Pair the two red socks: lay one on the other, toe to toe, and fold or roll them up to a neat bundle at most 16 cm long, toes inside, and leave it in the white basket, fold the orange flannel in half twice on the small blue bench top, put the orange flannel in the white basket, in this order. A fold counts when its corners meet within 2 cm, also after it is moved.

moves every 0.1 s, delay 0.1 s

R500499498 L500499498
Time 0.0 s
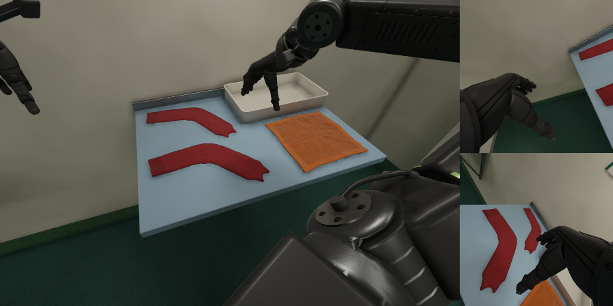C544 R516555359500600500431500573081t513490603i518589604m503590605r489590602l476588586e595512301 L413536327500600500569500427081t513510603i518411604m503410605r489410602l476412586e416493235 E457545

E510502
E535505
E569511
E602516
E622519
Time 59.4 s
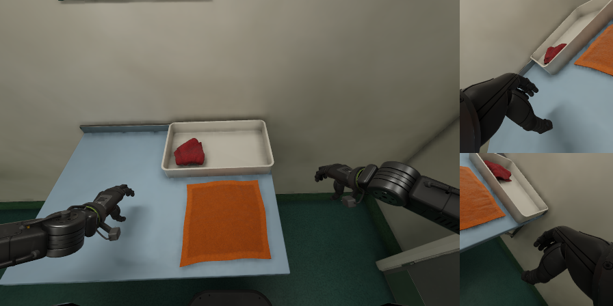C551 R569626325500600500466500594053t513506604i518572605m504572605r490572602l477574592e625565247 L421636314502598517494517402060t513497604i518424605m503424605r489425603l478425592e370552248 E500552

hold
R489504491t500502500i500499500m500499500r500499500l500499500 L510502492t500497500i500501500m500501500l499500500
R477509481501501500500t500504500i500498500l500498500 L523504484499501500500t500495500i500505500m500505500r500504500l499502500
R464515470501502500500t500509500i500496500m500498500 L537507475498501500500t500497500i500501500m500501500r500505500
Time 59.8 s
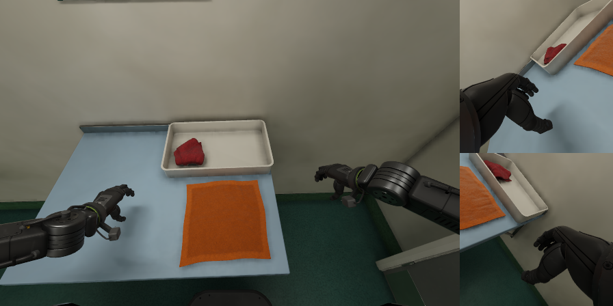C551 R569626325500600500466500594053t513507604i518572605m504572605r490572602l477574592e625565247 L422636314501598517494517402059t513496604i518424605m503425605r489425603l478426592e370552248 E500552

R455518464502503501500t500501500i500499500r500499500 L545509469497501500500t500493500i500503500m500502500
R450520460502503501500t500498500 L550511466497501500500t500498500i500502500m500502500r500501500l499497499
R447521458502503501500 L553511464496501500500t500495500i500503500m500502500l499498499
R446522457502503501500 L554511463496502500500t500501500m500502500l499497499e521540533
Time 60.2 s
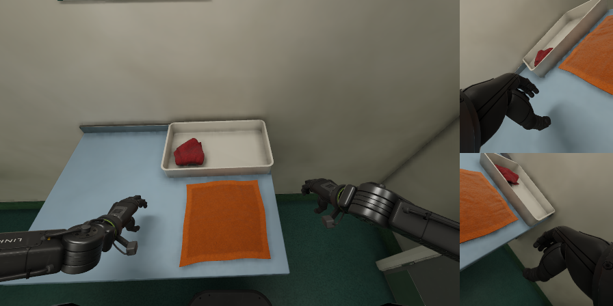C551 R556632315500600502468498595047t513511604i518570605m504570606r490571602l477572592e622574246 L434639305501599515493515401050t513490604i518428605m503428605r489429603l477430593e372557256 E500552

R446522458502503501500 L553511463496502501500e525547529
R450520460502503501500 L549511466e526550519
R454518464502503501500 L544511469497501500500e525551507
R458519466 L541513473e522557482
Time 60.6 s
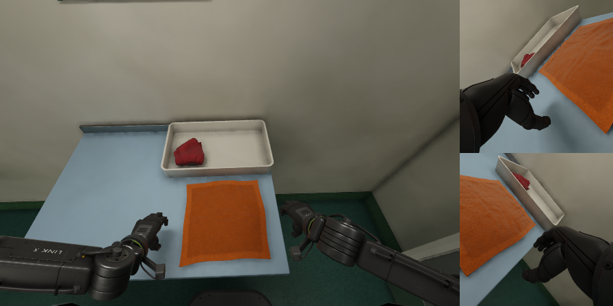C551 R539639301499600504472496596048t513509604i518570605m504570606r490571602l477572592e612592240 L451643294501599511491511401049t513491604i518430605m503430605r489429603l477430593e379571266 E500552

R460523468501503500500 L538517475497501500500e521561461
R465528471501502500500 L532522477498501500500e521556452
R474533478501502500500 L522528482498501500500e518542458
R484535486 L514530488e514528468
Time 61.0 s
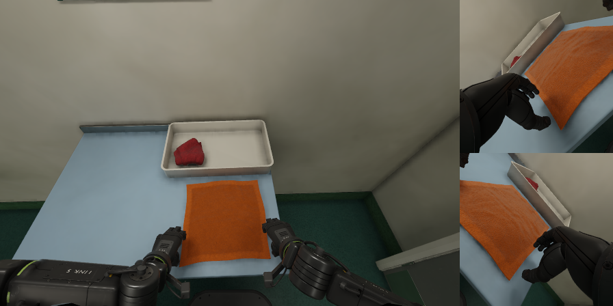C551 R526646291499600505475494597049t513509604i518570605m504570606r490571602l477572592e601603233 L464648286501600508490508401049t513491604i518430605m503430605r489429603l477430593e387589258 E500552

R493532494501501501500 L507529494e510518476
R497526497 L503523498e506511481
Le503506488
R500507499
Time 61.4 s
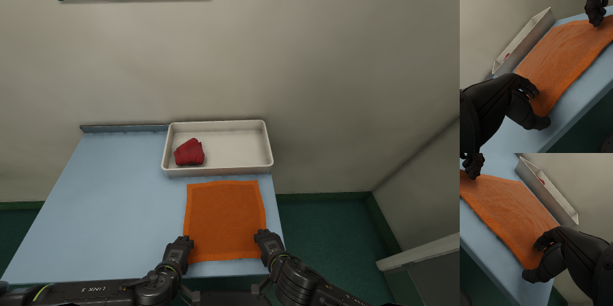C551 R522657288498600506476493597049t513509604i518570605m504570606r490571602l477572592e596607229 L468657283501600507489507401049t513491604i518430605m503430605r489429603l477430593e391597249 E500552

L500502499
hold
Lt500501501
Rt500501500i500498500m500498499r500498500l500498500 Lt500498501i500502500m500502500r500501500l500496499
R500501501t500505500i500495500m500495500r500495500l500495500 L500501501t500495500i500505500m500505500r500505500l500499499
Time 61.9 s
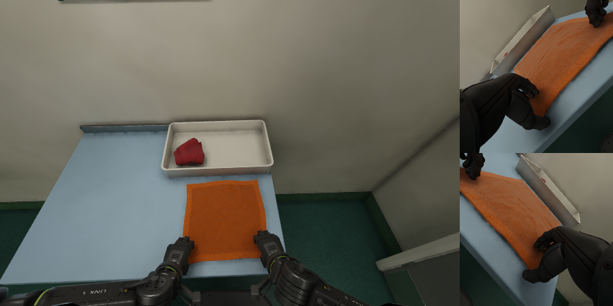C551 R522658288498600506476493597048t512509604i518570605m504570605r490571602l477572592e596607229 L468658284501600507489507401049t513491604i518430605m503430605r489429603l477430593e391598248 E500552

R500501502i500495500m500495500r500495500 L500502502i500505500l500500499
R500501504i500495500m500495500r500495500l500496500 L500502503i500505500m500505500r500505500l499500499
R500501504t500505500i500495500m500495500r500495500l500495500 L500501504t500495500i500505500m500505500r500505500l499498498
R500501505i500495500m500495500r500495500 L500501504i500505500m500505500r500506500
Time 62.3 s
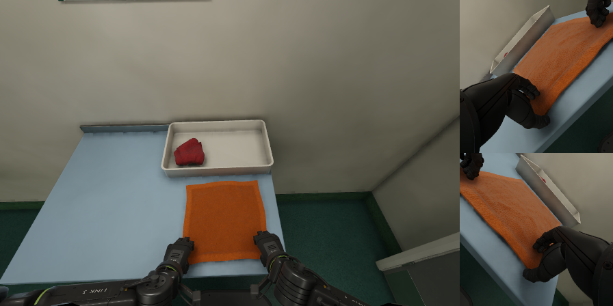C551 R522658289498600506476493597041t512511604i518565605m504565605r490565602l477567592e596607230 L468658284501600507489507401042t513489604i518435605m503434605r489434603l478432593e391598248 E500552

R500501504t500505500i500495500m500495500r500495500l500495500 L500501504i500505500m500505500r500506499l500495499
R500501504i500495500m500495500r500495500l500495500 L500501504t500495500i500505500m500505500r500506499l500494499
R500501504t500505500i500495500m500495500r500495500l500495500 L501501504i500505500m500505500r500506500
R500501504t500505500i500495500m500495500r500495500l500495500 L501501504t500495500i500506500m500505500
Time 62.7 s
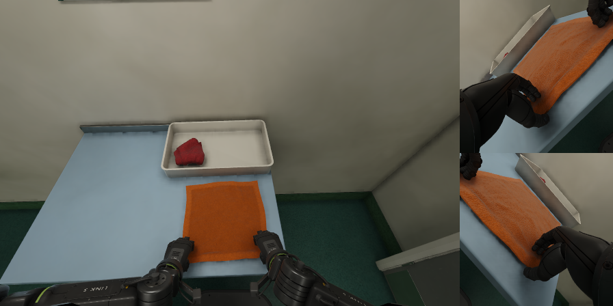C551 R522658290498600506476493597033t512514604i518559605m504560605r490559602l477561592e595607230 L468658285501600507489507401033t513486604i518440605m503440605r489441602l477425592e391598248 E500552

R500501504t500505500i500495500m500495500r500495500l500495500 L500501504t500495500i500506500m500505500r500505500
R500501504t500505500i500495500m500495500r500495500l500495500 L500501504t500495500i500506500m500505500r500505500
R500501504t500505500i500494500m500495500r500495500l500494500 L500502503t500495500i500506500m500505500r500505500
R500501504t500505500i500494500m500495500r500495500l500494500 L500502503t500495500i500506500m500505500r500505500
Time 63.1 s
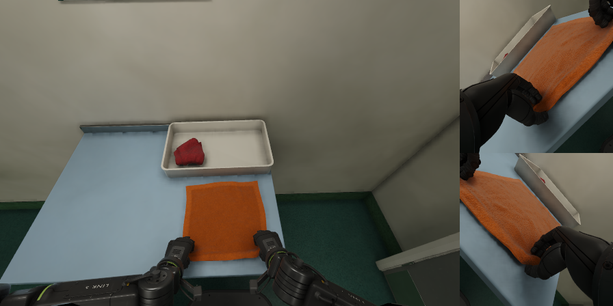C551 R521658291498600507476493597022t512519604i518554606m504554605r490553602l476554592e595608231 L468658286501600507489507401023t513482605i518447606m504446605r489448602l477427592e392598249 E500552

Rt500505500i500494500m500495500r500495500l501494500 L500502503t500494500i500507500m500505500r500506500
R501501503t500505500i500494500m500495500r500495500l501494500 L500502503t500494500i500507500m500505500r500506500
R501501503t500505500i500493500m499495500r500495500l500494500 L500502503t500494500i500508499m500505500r500506500
R501501503t500505500i500493499m499495500r500495500l500494500 L500502503t500493500i500508498m500505500r500506500
